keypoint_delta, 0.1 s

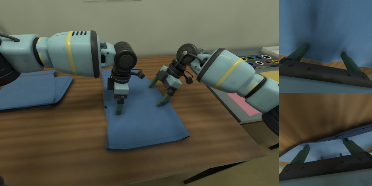R 72 360 354, -52 85 -12, 23 0 -97, 109. L -98 362 312, -24 97 -6, 22 0 -97, 110. Base. Head 8 45. Camera 380, 0 71 71, 100 0 0

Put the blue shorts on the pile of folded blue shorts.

R498495500499500504501500496 L500509500501500495499500504 B500500500
